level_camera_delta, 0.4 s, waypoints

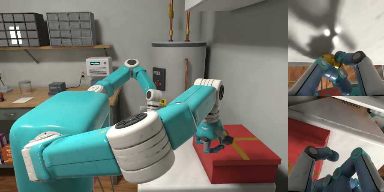R 204 353 538, 14 98 14, -87 5 49, 0, tips 0 -3 114, 10 0 60, 0 2 65, -10 0 60. L 20 498 912, -14 93 -33, 92 0 -39, 36, tips 0 7 122, -17 0 79, 0 -42 129, -94 0 110. Base. Camera 529, 0 29 96, 100 2 0

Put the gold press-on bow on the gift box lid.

R500500500501501500501t500500500i504500463m500505450r495500461 L505497500500500500485t500493497i500500500m500512499r500500500 B500500500
